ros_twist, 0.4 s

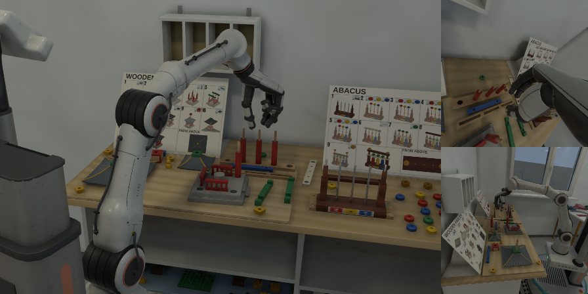R 723 -44 203, -2 0 -100, 87 -49 -2, 31, tips 21 40 177, 34 93 178, 9 93 178, -14 57 94, -30 56 85. Base. Camera -636 -694 751, 79 46 -39, 51 -86 1

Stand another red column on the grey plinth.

twist: {linear: {x: 0.163, y: -0.041, z: -0.031}, angular: {x: -0.02, y: -0.01, z: -0.03}}
gripper: {position: 0.032}
thumb: {thumb_x: 0.000, thumb_y: 0.000, thumb_z: 0.000}
index: {index_x: 0.000, index_y: 0.000, index_z: 0.000}
middle: {middle_x: 0.000, middle_y: 0.000, middle_z: 0.000}
ring: {ring_x: 0.000, ring_y: 0.000, ring_z: 0.000}
little: {little_x: 0.000, little_y: 0.000, little_z: 0.000}
cmd_vel: {linear: {x: 0.000, y: 0.000}, angular: {z: 0.000}}
